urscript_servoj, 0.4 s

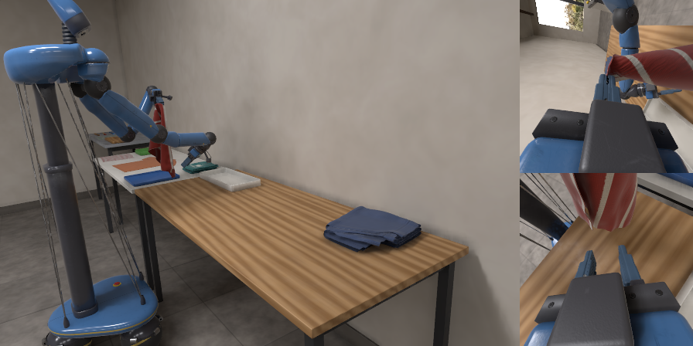R joints -7 40 44 40 -112 -120, 536 -21 175, -51 54 -67, 73 69 0, 40. L joints 12 32 115 96 -115 -124, 472 92 534, -12 -95 -30, 2 30 -96, 2. Torso joints 781. Base. Camera -268 -2030 628, 53 81 -24, 83 -56 -5
servoj([-0.1298, 0.7040, 0.7677, 0.7034, -1.9501, -2.0937]) # right
rq_move(146) # right
servoj([0.2072, 0.5513, 2.0069, 1.6765, -2.0016, -2.1663]) # left
rq_move(250) # left
set_torso([0.781])
set_base([0.000, 0.000, 0.0000])

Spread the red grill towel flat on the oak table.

servoj([0.2039, 0.5544, 2.0074, 1.6723, -2.0103, -2.0552]) # left
rq_move(255) # left
